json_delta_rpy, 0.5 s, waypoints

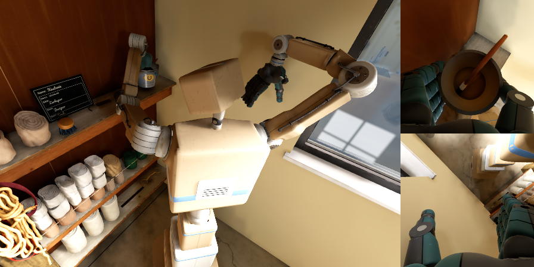R 290 -340 1470, 0 0 -100, 0 100 0, 156, tips 0 -96 181, 43 93 184, 14 93 184, -14 93 184, -43 93 184. L 735 252 1397, 56 -8 -83, -15 -99 0, 111, tips 0 76 181, 43 -61 184, 14 -61 184, -14 -60 184, -43 -60 184. Camera -525 226 1951, 74 -23 -63, -20 -97 12

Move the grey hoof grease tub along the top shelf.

{"right": {"position": {"x": -1.5, "y": 0.1, "z": 0.3}, "rotation": {"roll": 0.1, "pitch": 0.0, "yaw": 0.0}}, "left": {"position": {"x": 8.4, "y": -2.5, "z": -37.5}, "rotation": {"roll": 0.0, "pitch": -0.4, "yaw": 4.5}, "grip": 0.61, "thumb": {"thumb_x": 0.0, "thumb_y": -17.7, "thumb_z": 2.4}, "index": {"index_x": 0.0, "index_y": 7.8, "index_z": -0.4}, "middle": {"middle_x": 0.0, "middle_y": 9.4, "middle_z": 0.0}, "ring": {"ring_x": 0.0, "ring_y": 7.9, "ring_z": -0.2}, "little": {"little_x": 0.0, "little_y": 8.1, "little_z": -0.2}}}
